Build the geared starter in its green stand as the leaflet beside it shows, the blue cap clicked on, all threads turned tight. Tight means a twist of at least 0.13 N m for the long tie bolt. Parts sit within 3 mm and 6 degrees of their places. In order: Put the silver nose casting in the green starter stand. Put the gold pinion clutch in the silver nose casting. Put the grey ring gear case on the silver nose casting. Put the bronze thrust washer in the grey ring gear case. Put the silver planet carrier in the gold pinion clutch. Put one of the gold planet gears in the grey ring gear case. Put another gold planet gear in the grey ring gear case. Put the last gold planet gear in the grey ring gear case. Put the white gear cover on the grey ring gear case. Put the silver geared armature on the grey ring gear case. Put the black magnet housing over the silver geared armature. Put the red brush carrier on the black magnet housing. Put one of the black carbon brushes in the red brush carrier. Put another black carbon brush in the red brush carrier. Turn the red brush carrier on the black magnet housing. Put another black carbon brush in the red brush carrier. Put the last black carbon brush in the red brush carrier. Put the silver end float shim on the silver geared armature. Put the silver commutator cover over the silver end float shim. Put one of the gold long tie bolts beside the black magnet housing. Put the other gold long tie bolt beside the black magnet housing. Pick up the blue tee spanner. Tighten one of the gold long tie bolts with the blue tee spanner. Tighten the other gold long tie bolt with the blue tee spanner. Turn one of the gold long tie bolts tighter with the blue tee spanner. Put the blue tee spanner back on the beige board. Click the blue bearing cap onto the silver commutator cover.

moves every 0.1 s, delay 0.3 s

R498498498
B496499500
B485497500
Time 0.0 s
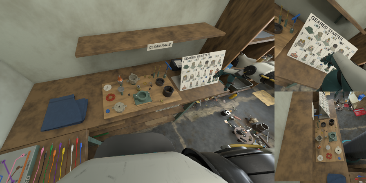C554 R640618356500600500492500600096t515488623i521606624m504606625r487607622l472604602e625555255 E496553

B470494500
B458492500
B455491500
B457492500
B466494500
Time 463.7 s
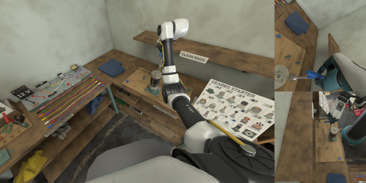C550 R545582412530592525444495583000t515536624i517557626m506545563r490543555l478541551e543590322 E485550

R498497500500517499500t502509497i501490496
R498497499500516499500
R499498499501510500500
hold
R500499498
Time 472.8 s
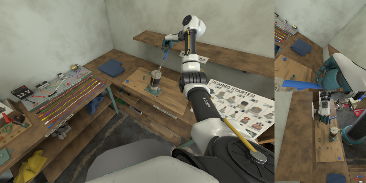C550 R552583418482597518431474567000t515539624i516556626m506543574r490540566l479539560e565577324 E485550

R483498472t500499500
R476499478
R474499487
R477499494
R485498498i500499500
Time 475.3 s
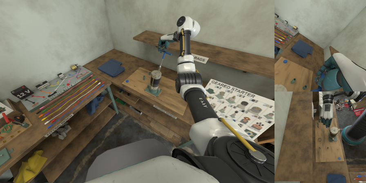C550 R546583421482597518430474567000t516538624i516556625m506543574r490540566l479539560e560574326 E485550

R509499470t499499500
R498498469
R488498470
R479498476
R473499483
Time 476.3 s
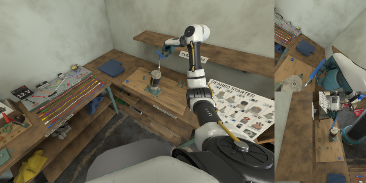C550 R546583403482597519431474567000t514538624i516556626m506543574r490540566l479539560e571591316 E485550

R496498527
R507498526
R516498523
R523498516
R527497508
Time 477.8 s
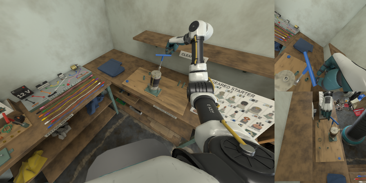C550 R554583407482597519431474567000t515538625i516556625m506543574r490540566l479539560e573587317 E485550

R469499506
R473498514t500501500
R481498521
R489498525
R497498524
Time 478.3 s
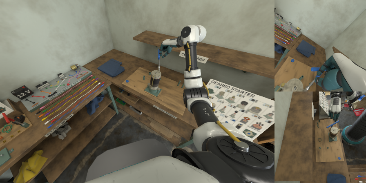C550 R540584405482597518431474567000t514537625i516556625m506543574r490540566l479539560e564590319 E485550

R503498520
R506497514
R505497508
R501495501
R498491496
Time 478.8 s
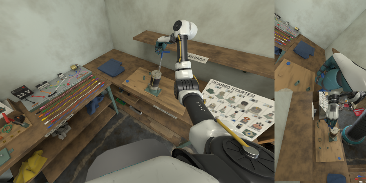C550 R538584416482597518430475567000t515538625i516556625m506543574r490540566l479539560e557581325 E485550

R497485495
R497481497
R498485498
R499492498
hold
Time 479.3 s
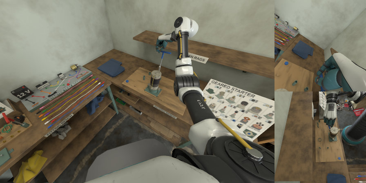C550 R538581417482597518431474567000t515538625i516556625m506543574r490540566l479539560e556579325 E485550

hold
hold
R500498499501496497500t500494500i499505500
R501498499503492494500t501482500i499517500
R503498498506487491500t501480500i499519500
R505499497508483489500
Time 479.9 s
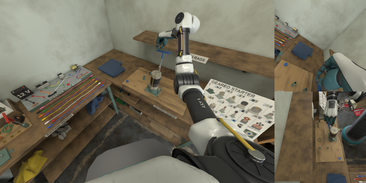C550 R538578417482597518431474567000t515538625i516556625m506543574r490540566l479539560e555577326 E485550

R507498497512478487500
R507498497515474486500i500502500
R508499496517471486500
R509499496519470487500
R510499497521470490500
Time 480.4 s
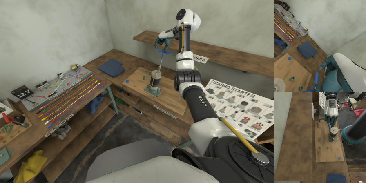C550 R541578417492596526413480545027t515518625i515575625m506543574r490540566l479539560e555573328 E485550

R511500497521471492500
R510500497519473495500
R509500497517476497500
R506499497513481499500
R504500497510487500500
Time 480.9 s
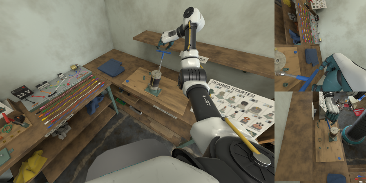C550 R546578418490584553401493492028t515517625i515576626m506543574r490540566l479539560e560571327 E485550

R501505498505493500500
R500512498
R499515498
R499513497499502500500
R496506495493512498500
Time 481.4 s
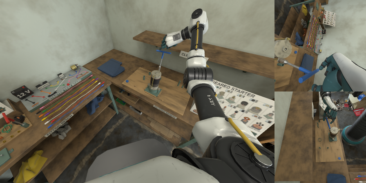C550 R548579418475572565407500463028t515517625i515576626m506543574r490540566l479539560e564569327 E485550

R493500492486524496500
R490496491481530496500
R490496491478532498500
R492496492477532501500
R494497493478531503500
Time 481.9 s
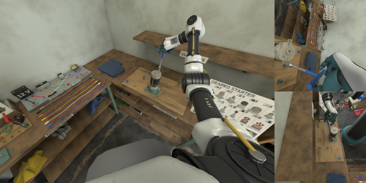C550 R548585417486578560403500478028t515517625i515576626m506543574r490540566l479539560e563576325 E485550

R496498495484531504500
R497498496490531503500
R498497498496532502500
R497498498498532501500
R498498499500532500500
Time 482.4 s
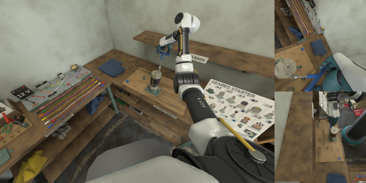C550 R546585413509595529405500532028t515517625i515576626m506543574r490540566l479539560e555577327 E485550

R498498500500531499500
R498498500500531499500
R498498500500531499500
R499498499501532499500t500501500
R499498499501532500500
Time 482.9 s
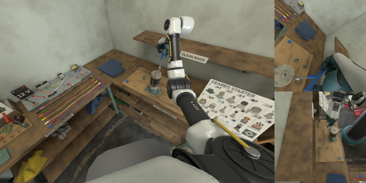C550 R546584412520597516436500577028t515517625i515576626m506543574r490540566l479539560e548584325 E485550

R499498499500531500500
R499498500500531499500
R500498500500531499500t500501499
R500498500500531500500
R500498499501532502500
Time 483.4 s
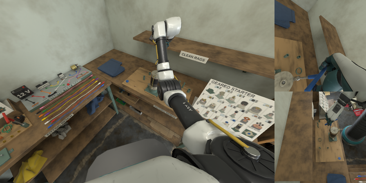C550 R546584412525597504485500599028t515517625i515576626m506543574r490540566l479539560e536585324 E485550

R500498499502530504500
R500498498502519503500
hold
R499498498t500500501
R499498499500500500500
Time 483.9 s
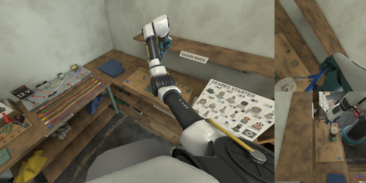C550 R546585412521597491538500592027t515518624i515576626m506543574r490540566l479539560e529578326 E485550

R499498499t501500501
Rt501500500
R500498498502504504500
R501498498505511509500
R502498497508516512500
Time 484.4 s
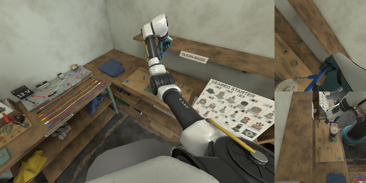C550 R546585412519598491544500590028t514517625i515576626m506543574r490540566l479539560e528577326 E485550

R501498497508518512500
R501498497507518509500
R500497498506518506500
R499497498504515504500
R499498498502508502500t501501500
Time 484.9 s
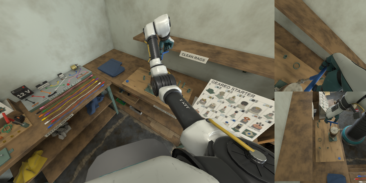C550 R546585412502600498563500578028t515517625i515576626m506543574r490540566l479539560e530579326 E485550

hold
hold
hold
Rt502501499i499500499
R499498498501501500500
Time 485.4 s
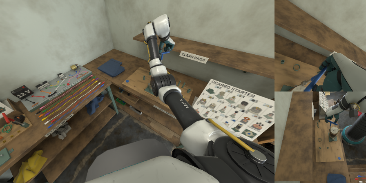C550 R546585412497600503575500567028t515517625i515576626m506543574r490540566l479539560e530579326 E485550

R499498498504507503500
R499498497507514505500
R500497497508518505500t501503500i501497500r500500499
R499497497507518504500t500507500i501493500m500500498r500500498l500500498
R499498497508518504500t500512499i501489499m500500497r500500497l501500497
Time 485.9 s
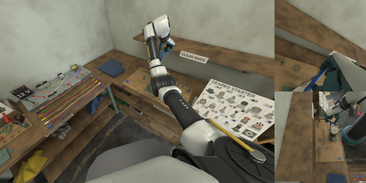C550 R546585412495600507578500562028t515517624i515577625m506543574r490540566l479539560e530580326 E485550

R499498497509517505500t501509499i501492499m500500497r500500497
R500498497507512503500t502503500i500498500m500500497r500500497l501501497
R500498498t502499500i500502500m500500497r500500497
Rt502498500i499503500m500500497r500500497l500500498
Rt502497500i499503500r499501498l500500499
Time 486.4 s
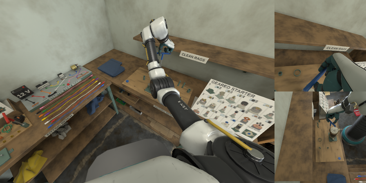C550 R546585412491597524594500535017t513524624i516569624m506543571r490540563l479539556e528582324 E485550

Ri499503501r499501500l500500501
R499498498501504500500t502498501m500500502r500500502
R499498498503511501500t501498501l500500502
R498498497506516502500i500501500m500500503r500500502l500500502
R498498497510518502500r500500502
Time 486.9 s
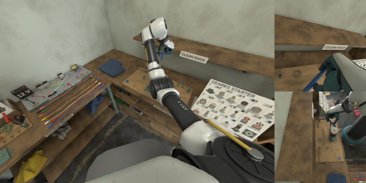C550 R546585412492597524594500534023t514521624i515573625m506543568r490541561l479540555e528582324 E485550

R498499497511518501500m500500502
R498498497508518500500l500500501
R498498498504515500500r500500501
hold
R499498498501503500500t503500500m500500501
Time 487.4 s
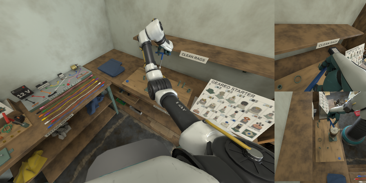C550 R546585412498592538600500507026t512519624i515575625m506543572r490541564l479540557e525583324 E485550

hold
hold
R499498498506506500500
R498499497511511499500
R497499497515515498500l501499501
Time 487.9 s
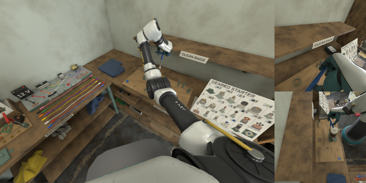C550 R546585412502591541600499496026t512518624i516575625m506543573r490541564l478540558e524581324 E485550

R497499497514514498500
R498499498510510498500
hold
hold
hold
